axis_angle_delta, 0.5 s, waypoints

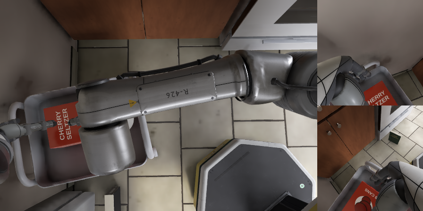R 655 267 870, 53 48 -70, -13 -77 -62, 104, tips 9 -10 133, 25 113 135, 7 112 136, -12 113 131. L 731 408 859, 6 -54 -84, -53 -73 43, 104, tips 9 10 133, 25 -110 136, 7 -112 136, -11 -113 131. Camera 506 192 1480, 10 -8 -99, -63 -78 0

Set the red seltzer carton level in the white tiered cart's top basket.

right position: -0.9 -1.7 4.6; rotation: 0.10 0.99 0.04 0.1; gripper: 10.3; thumb: 0.0 0.0 0.0; index: 0.0 0.0 0.0; middle: 0.0 0.0 0.0; ring: 0.0 0.0 0.0
left position: -0.5 -1.0 4.6; rotation: -0.15 0.89 -0.44 0.2; thumb: 0.0 0.0 0.0; index: 0.0 -0.3 -0.1; middle: 0.0 -0.1 0.0; ring: 0.0 0.0 0.1
